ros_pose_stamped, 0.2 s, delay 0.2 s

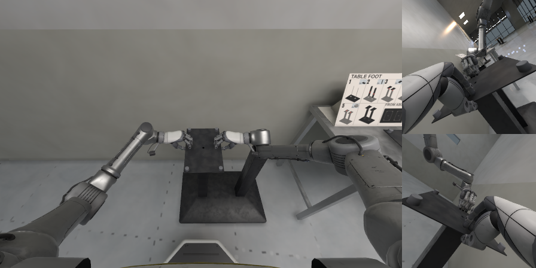R 630 -93 742, 9 58 -81, 13 80 59, 16, tips 15 26 134, 25 58 134, 6 59 133, -11 55 131. L 629 68 744, 9 -56 -83, -13 82 -56, 14, tips 14 -23 135, 23 -52 133, 7 -55 133, -11 -55 131. Base. Head 0 48. Camera 137 0 1402, 67 0 -75, 0 -100 0
right_pose: {position: {x: 0.6297, y: -0.0928, z: 0.7424}, orientation: {x: 0.076, y: 0.948, z: 0.308, w: 0.021}}
right_gripper: {position: 0.0163}
right_thumb: {thumb_x: 0.0146, thumb_y: 0.0261, thumb_z: 0.1340}
right_index: {index_x: 0.0245, index_y: 0.0583, index_z: 0.1344}
right_middle: {middle_x: 0.0065, middle_y: 0.0588, middle_z: 0.1326}
right_ring: {ring_x: -0.0110, ring_y: 0.0554, ring_z: 0.1305}
left_pose: {position: {x: 0.6292, y: 0.0677, z: 0.7443}, orientation: {x: -0.076, y: 0.953, z: -0.293, w: 0.022}}
left_gripper: {position: 0.0143}
left_thumb: {thumb_x: 0.0140, thumb_y: -0.0233, thumb_z: 0.1347}
left_index: {index_x: 0.0234, index_y: -0.0522, index_z: 0.1326}
left_middle: {middle_x: 0.0065, middle_y: -0.0555, middle_z: 0.1326}
left_ring: {ring_x: -0.0114, ring_y: -0.0551, ring_z: 0.1309}
base: {forward: 0.0000, left: 0.0000, turn_left: 0.000}
head: {pan: 0.001, tilt: 0.837}

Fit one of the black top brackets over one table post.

right_pose: {position: {x: 0.6304, y: -0.0887, z: 0.7273}, orientation: {x: 0.076, y: 0.948, z: 0.308, w: 0.021}}
right_gripper: {position: 0.0017}
right_thumb: {thumb_x: 0.0125, thumb_y: 0.0478, thumb_z: 0.1280}
right_index: {index_x: 0.0244, index_y: 0.0578, index_z: 0.1342}
right_middle: {middle_x: 0.0064, middle_y: 0.0573, middle_z: 0.1321}
right_ring: {ring_x: -0.0110, ring_y: 0.0549, ring_z: 0.1305}
left_pose: {position: {x: 0.6296, y: 0.0650, z: 0.7297}, orientation: {x: -0.076, y: 0.953, z: -0.291, w: 0.024}}
left_gripper: {position: 0.0003}
left_thumb: {thumb_x: 0.0170, thumb_y: -0.0471, thumb_z: 0.1286}
left_index: {index_x: 0.0229, index_y: -0.0492, index_z: 0.1307}
left_middle: {middle_x: 0.0066, middle_y: -0.0553, middle_z: 0.1325}
left_ring: {ring_x: -0.0115, ring_y: -0.0551, ring_z: 0.1309}
head: {pan: -0.001, tilt: 0.836}
